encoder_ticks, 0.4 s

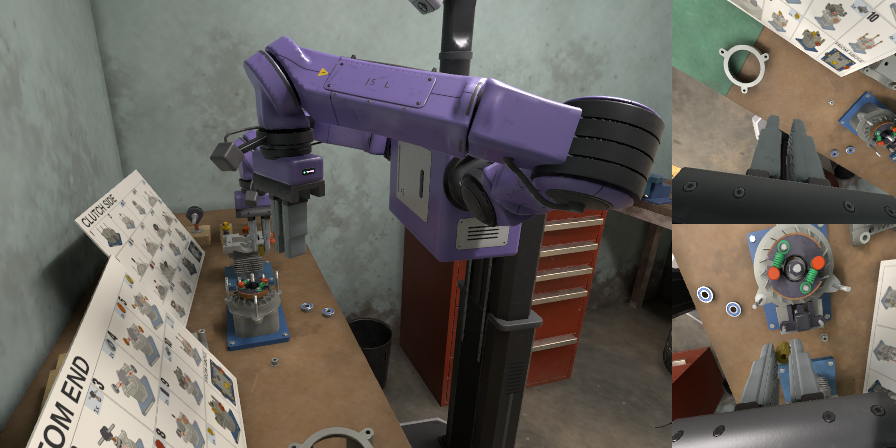R joints 100 27 84 100 -48 -105 -169, 466 -41 170, 0 0 -100, 100 8 0, 16. L joints 155 68 46 112 -21 -124 -71, 420 329 317, 0 0 -100, 48 -88 0, 13. Torso joints 784. Base. Camera 451 849 534, -16 -93 -34, -98 18 -1
3182,2356,3005,3188,1497,853,125,16,3813,2821,2575,3322,1807,642,1236,13,784,0,0,2048

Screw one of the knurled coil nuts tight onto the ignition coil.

3142,2356,2985,3191,1435,895,111,0,3813,2821,2575,3322,1807,642,1236,13,784,0,0,2048
